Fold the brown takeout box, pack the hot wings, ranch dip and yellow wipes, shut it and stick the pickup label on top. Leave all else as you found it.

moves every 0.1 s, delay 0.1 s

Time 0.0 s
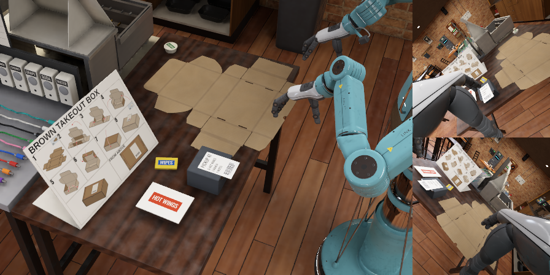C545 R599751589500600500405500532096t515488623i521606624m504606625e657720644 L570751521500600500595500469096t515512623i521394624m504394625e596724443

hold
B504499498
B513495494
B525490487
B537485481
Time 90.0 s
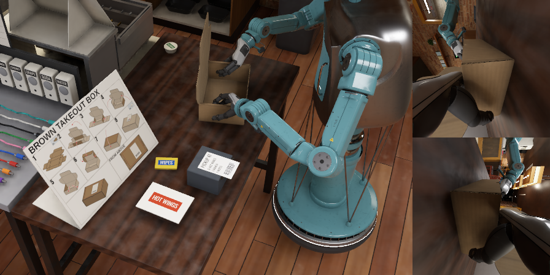C545 R521814655423564499491488401036t515521624i521573625m505572626e616794720 L515813593424564515491513401036t515479624i521428625m504428625e596789510

hold
hold
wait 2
Li500498500m500499500
Lt500511502i500485500m500492501
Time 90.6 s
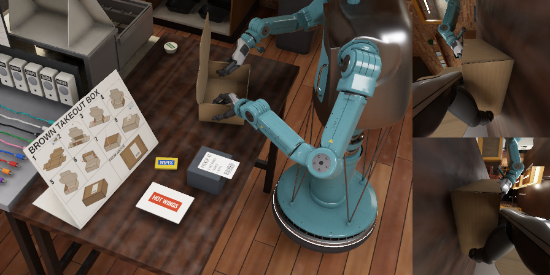C545 R521813655423564499491488401036t515521624i521573625m505572626e616794720 L515813593424564515491513401037t515479624i521428625m504428625e595789510

Lt498530499i500465495m500477499
Lt499543492i500457489m500459493
Lt499542484i499463485m500456486
Lt500527486
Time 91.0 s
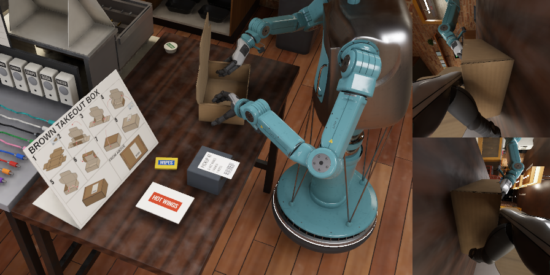C545 R521814655423564499491488401036t515521624i521573625m505572626e616794720 L515814593424564515491513401096t514521619i521384616m504388619e595789510

Lt498515488i500487491
Lt502506494m500491494
Lt502504496
hold
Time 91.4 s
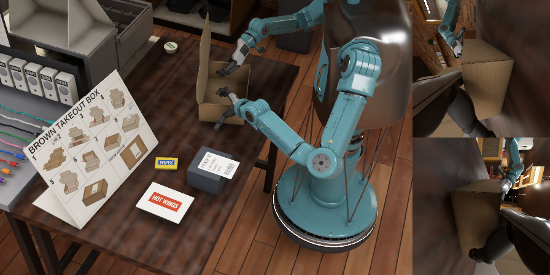C545 R521814655423564499491488401036t515521624i521573625m505572626e616794720 L515814593424564515491513401096t515535607i521371607m504371609e595789510

R504491499501502496500e494496502 L504491499498500496500
R513470496504506485500e473488506 L514467496493498487500
R518452496505510477500e457485500 L521452491490494481500
R514447497496516478500 L517462488493486481500t500499500m500501500
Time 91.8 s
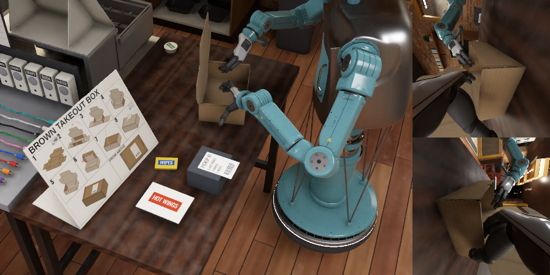C545 R526803654437577508482495402036t515521624i521573625m505572626e606790721 L520802591435576507496505400096t515536606i521371607m504370608e589786509

R507448496485516481500 L510479486497479484500
R503452494473505483500 L505489483501474488500t500497503i500502502m500501501
R500454492465496484500 L502491480505473490500t500498502m500502502
R498454491466496482500 L501493476511478489500t500497502m500501500
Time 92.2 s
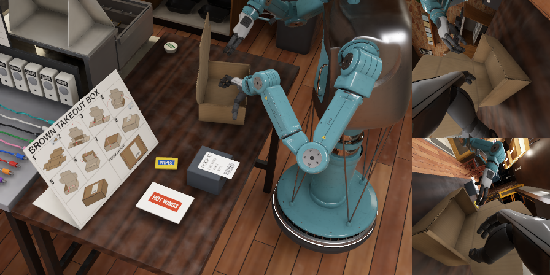C545 R529782651459590483468468411036t515521624i521573625m505572626e598788718 L524796583452587488531504405096t516534608i521372608m504371609e586786512

R497454488472501479500e476496486 L499495472515483487500t500501499i500499500m500500501
R496453487479508478500 L496498469515482484500t500499500i500501500m500500501
R494449488483516478500t500498500i500502500m500502500 L493498468513479482500t500495504i500505503m500502502
R490442491488525480500 L488498466510476481500t500499502i500502502m500503502
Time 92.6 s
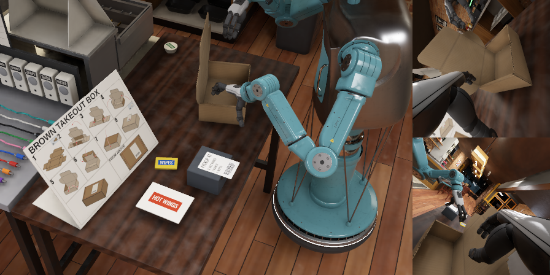C545 R528761645483587455446453430037t515521624i521573625m505573626e586784713 L523795571476597497559512420096t516532609i521374609m504372610e591784507

R486439491491532482500t500496500i500503500m500504500 L481500463508474481500t499500501i500501501m500502501
R480447491493539484500e456460480 L473500460506471481500t500503498i500499499
R470462491494545487500t500497500i500503500m500503500e460461472 L469500459504468481500t500499501i500501500
R454481491497548492500 L469500459502466482500t500495503i500504502m500502501
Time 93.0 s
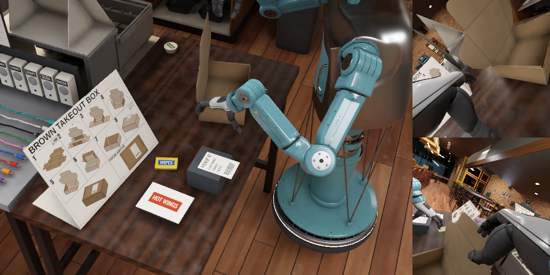C545 R519739641478587455409465476044t515517624i521576625m505577626e567767705 L514795554505600503588497453096t516533610i521375610m504374611e585781507

R450494492500542496500 L471500459499464484500t500498503i500501502m500502503
R469500495501525498500 L472501460497463487500t500498501i500499500m500501500
R489501499 L473500461496463489500t500503498m500499500
L474499461495463493500t500499500i500501500m500501500
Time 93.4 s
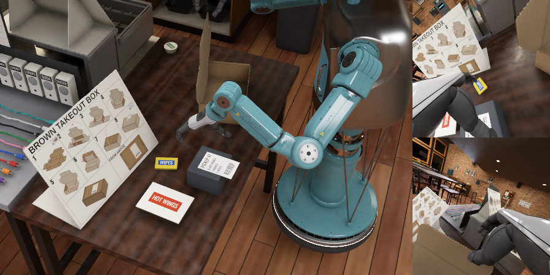C545 R505738640467588466406470513046t515516624i521577625m505578626e560759696 L502795537524597510597476505096t516530612i521375611m504375612e575775510

R500502500500500501500 L475500460493463496500t500496503i500505503m500503502
L476501459492464501500t500499501i500502502
L476500460492466505500t500499500i500499500m500501500
L476500460492468510500t500503498i500498499m500499500
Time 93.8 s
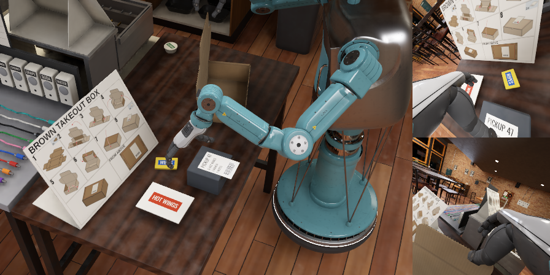C545 R505738640466588467406469513046t515516624i521577625m505578626e560760696 L492795520519597513580477556096t516528613i521378613m504378614e568770514

L476500461492470514500t500498502i500503503m500502503
R500500500 L477500462494474518500t500498501
L475505463495478519500t500497502i500504503m500503503
L472522465494483516500i500503501m500502500
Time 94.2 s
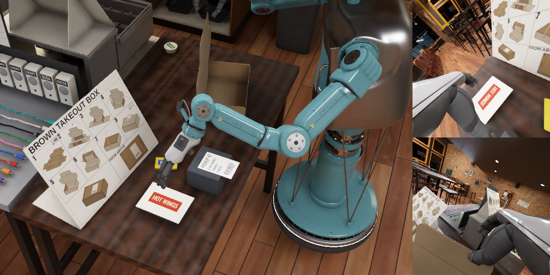C545 R505738640466588467406469513046t515516624i521577625m505578626e560760696 L481795503492599509554497584096t516527614i521380616m504379617e567771515

L474532471493488511500t500504498i500501500m500501500
L484522485495494505500t500499500
L494506496t500496501i500504502m500503501
L499500500t500488506i500509504m500506502
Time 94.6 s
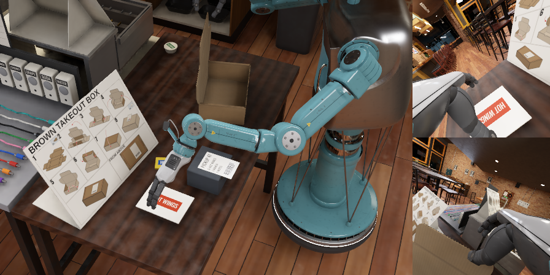C545 R505738640466588467406469513046t515516624i521577625m505578626e560760696 L473804496482598502543506590096t516525615i521382616m504381617e565771518

Lt499500500i500499500m500499500
hold
hold
Lt500502499
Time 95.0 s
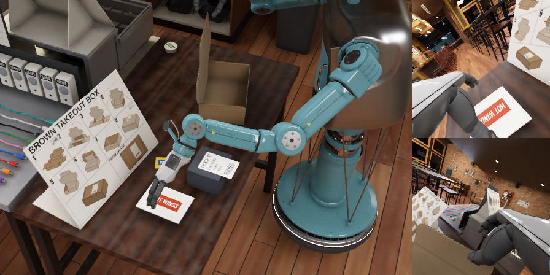C545 R505738640466588467406469513046t515516624i521577625m505578626e560760696 L473804496482598501544507590096t515525615i521382616m504380617e565771518

L499499500
hold
hold
hold
L499516500500499500500
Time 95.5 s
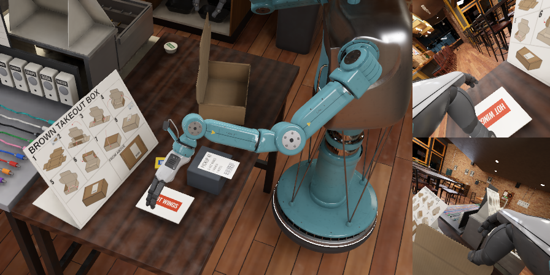C545 R505738640466588467406469513046t515516624i521577625m505578626e560760696 L473804496482598501544507590096t515525615i521381616m504380617e565771518

L499531499500498500500t500499501i500502501m500502501
L499534500t500497501i500503501m500501500
L500526500t500499501i500502502m500502502
L501519500t500496503i500504503m500504504
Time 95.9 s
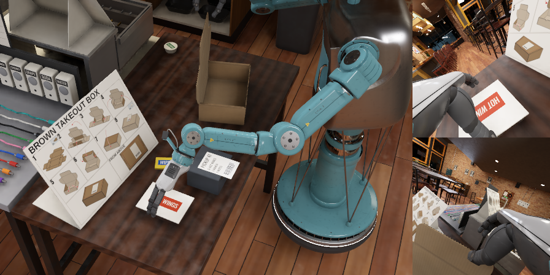C545 R505738640466588467406469513046t515516624i521577625m505578626e560760696 L472816495482598501542507590096t515523616i521384617m504382618e565774521

L500515500m500504503
L500509500i500506504m500506504
Lt500497501i500505503m500506503
L500499500i500507504m500506503
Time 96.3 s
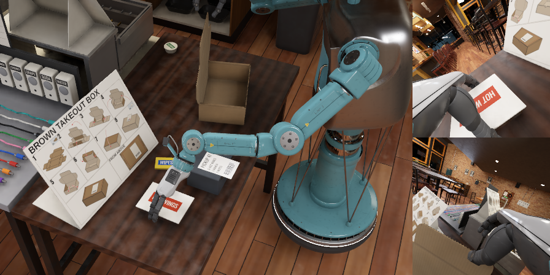C545 R505738640466588467406469513046t515516624i521577625m505578626e560760696 L472820495482598501542507590096t515520619i521389622m504388623e566775522

Lt500498501i500507503m500506503
Lt500498501i500502501m500505502
Lt500496503m500505501
Lt500499501m500505500
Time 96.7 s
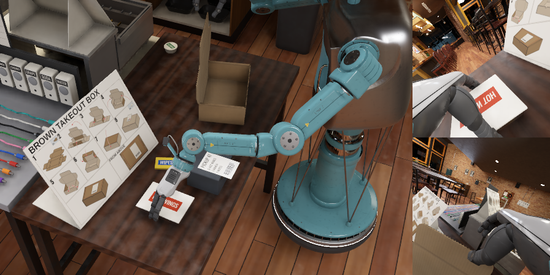C545 R505738640466588467406469513046t515516624i521577625m505578626e560760696 L472820495482598501542507590096t515518620i521392623m504395625e565775522

Lt501500499m500505500
Lt501500499m500505500
Lm500505500
Lt500499500i500503501m500501500
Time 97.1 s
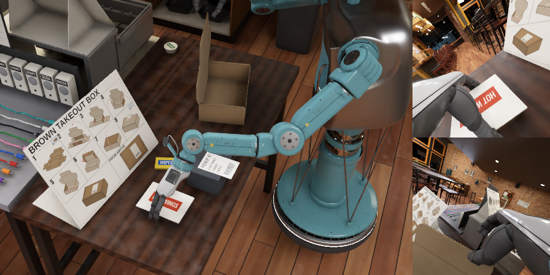C545 R505738640466588467406469513046t515516624i521577625m505578626e560760696 L472820495482598501542507590096t515518620i521392623m504400625e565775522

Lt500491503i500507502m500502500
Lt500483505i500512504m500505501
Lt500479505i500514504m500508501
hold
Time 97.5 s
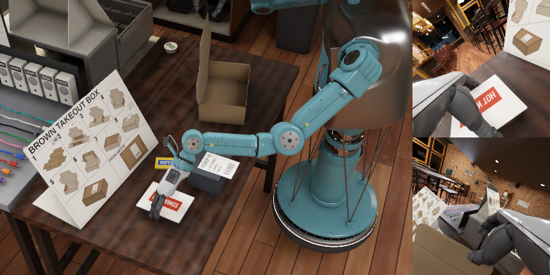C545 R505738640466588467406469513046t515516624i521577625m505578626e560760696 L472820495482598501542507590096t515514621i521394624m504401626e565775522

Li499515504m500509500
L500501500500500500500
hold
L500499500
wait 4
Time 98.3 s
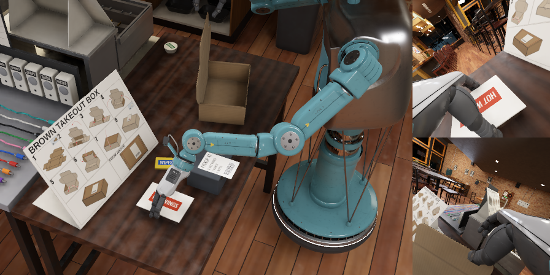C545 R505738640466588467406469513046t515516624i521577625m505578626e560760696 L472820495481598501542508590096t515511622i521396625m504403626e566775522

L500498500
L500497500
L500494500
L500492500
L500490500
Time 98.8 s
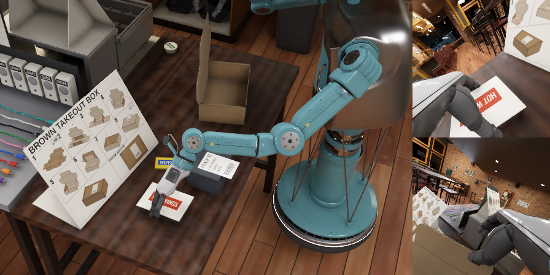C545 R505738640466588467406469513046t515516624i521577625m505578626e560760696 L472818495481598501542507590096t515511622i521397625m504403626e566775521

L500487500
L500482500
L500477500
L500471500
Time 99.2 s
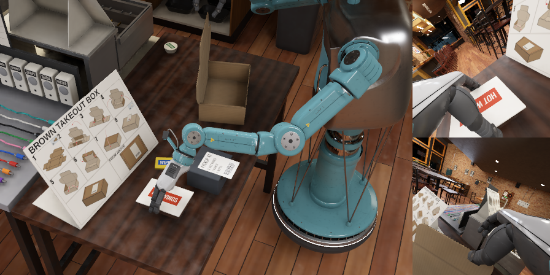C545 R505738640466588467406469513046t515516624i521577625m505578626e560760696 L472811495481598501542507590096t515511623i521397625m504403626e565773520

L501466501
L508462508500502500500e503493490
L516463516500504500500e509499486
L524474525500507499500t499487502i500513503e516507486
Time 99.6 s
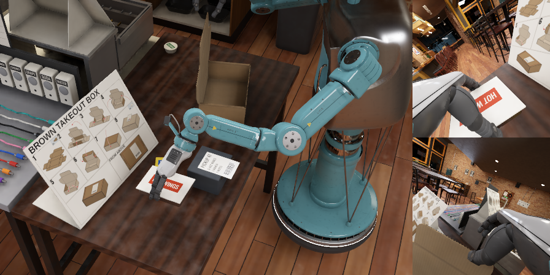C545 R505738640466588466406469513046t515516624i521577625m505578626e560760696 L476796499481598501545508589096t516510623i521397625m504403626e567771516

L528486533500510499500
L530494539500512499500
L531498541501514499500
L530501543501515499500i499514503m501509500
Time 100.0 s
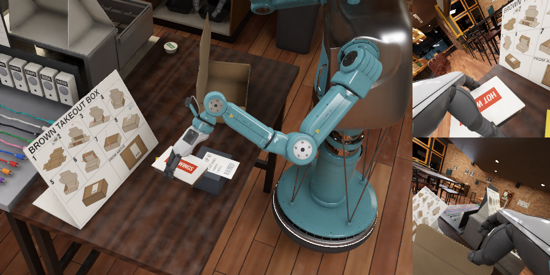C545 R505738640466588466406469513046t515516624i521577625m505578626e560760696 L488792514481598504559508580095t516509623i521397625m504402626e576777512

L530501544500515499500
L530500544500515499500e516509496
L530500543501516499500e514508496
L531500542501516499500e513508498
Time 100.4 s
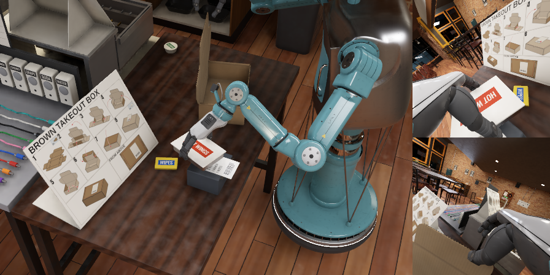C545 R505738640466588466406469513046t515516624i521577625m505578626e560760696 L501792533483598508576508565095t516509623i521397625m504402626e582782510

L530501542501515499500t498489501e511509500
L528500543501515499500
L525500545501516499500
L522500546500516499500
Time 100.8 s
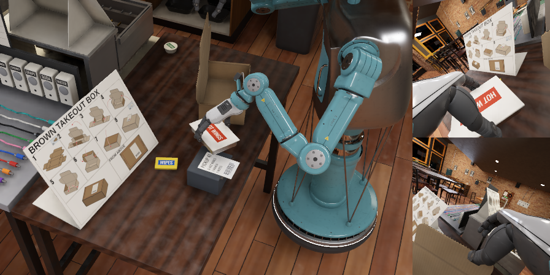C545 R505738640466588467406469513046t515516624i521577625m505578626e560760696 L513792551486598512588508546094t515508623i521397625m504402626e585785512

L519501548500516500500
L517500549501516500500
L516499549501516499500
L514499549500516499500
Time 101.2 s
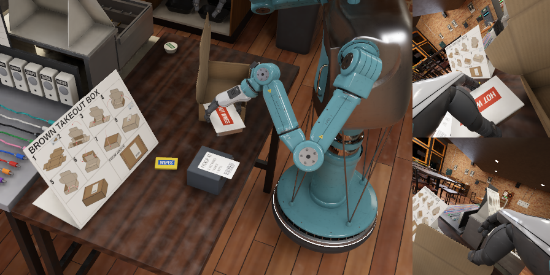C545 R505738640466588467406469513046t515516624i521577625m505578626e560760696 L521792572489598515597507524093t515508623i521397625m505402626e582789519

L512499550500515500500e485504523
L510499550501514500500t499492501m500510500e485503525
L508500550501513500500e485503529
L504503550500512500500e486503531
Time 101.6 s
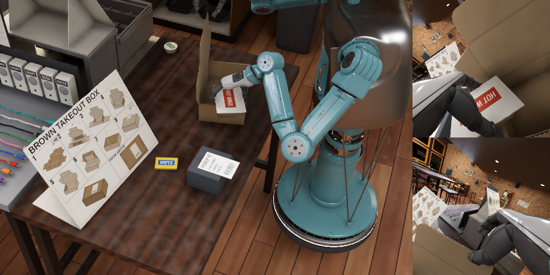C545 R505738640466588467406469513046t515516624i521577625m505578626e561760696 L526792593492598517600507503094t515508623i521397625m504403626e576790531

L499505550500511500500e486502532
L495507550501510500500
L492508546501509500500
L494505529500506500500
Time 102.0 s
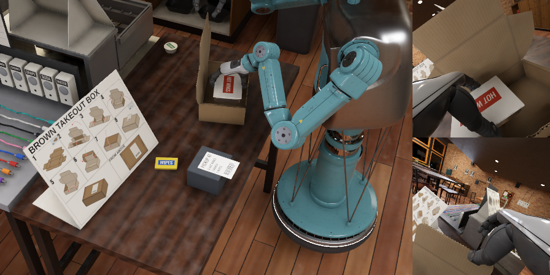C545 R505738640466588467406469513046t515516624i521577625m505578626e560760696 L525796614495598518599507488094t515509623i521398625m504403626e571791545

L498501510
hold
L500500499501500500500
hold
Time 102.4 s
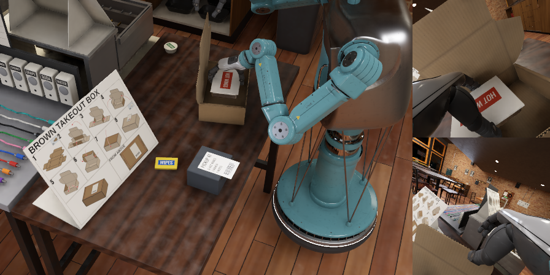C545 R505738640466588467406469513046t515516624i521577625m505578626e560760696 L524796617495598518599507486094t515509623i521398625m504403626e570791546

hold
R500507500t500502500i500498500m500497500 L499508501500501500500
R501515499t501505499m500498499 L498519503500502500500
R501519499t501514498i500493499m500496499 L499530503
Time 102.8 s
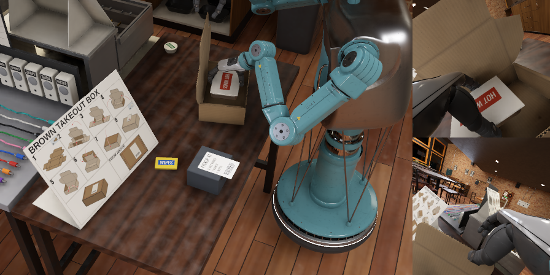C545 R505741639466588466406469513043t515518624i521576625m505576625e562762697 L524800617496598518599507485094t515509623i521398625m504403626e572792545

R501518500t500504500i500496500m500495500 L500536501
R501518500t500502501i500496501 L500535500
R501517500t499500501i500497501m500496500 L500531499e511506492
R500511500t500502500i500496500m500495500 L500522500
